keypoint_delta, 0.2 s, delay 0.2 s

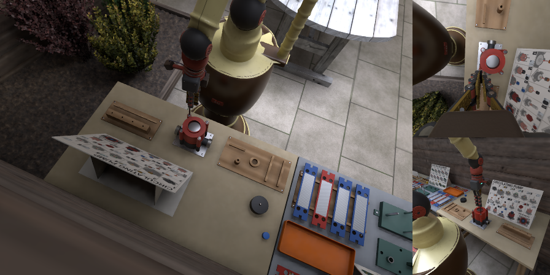R 8 731 477, -1 100 0, -26 -1 -97, 4. Base. Camera 1756, 8 91 42, 100 -8 0

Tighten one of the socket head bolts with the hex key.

R499501505485500493517500505 B500500500
